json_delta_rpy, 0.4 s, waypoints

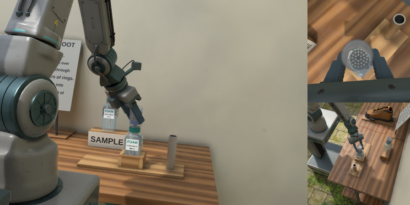R 517 -134 169, 46 -39 -80, -66 -75 -1, 41. Base. Camera -476 -312 396, 98 12 -17, 14 -99 8

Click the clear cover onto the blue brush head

{"arm": {"position": {"x": -0.2, "y": 0.6, "z": -10.1}, "rotation": {"roll": 0.0, "pitch": 0.0, "yaw": 0.1}, "grip": 0.28}}
